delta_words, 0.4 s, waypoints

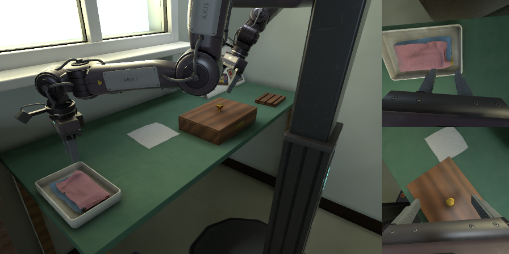R 124 298 963, -44 88 -15, -32 0 95, 110. L -338 384 597, -2 100 2, -64 -3 77, 40. Base. Camera 482, 0 45 89, 100 0 0

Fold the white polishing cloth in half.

R right 0 tipaway 0 L right 41 away 76 tipnear 1 cw 25 B500500500
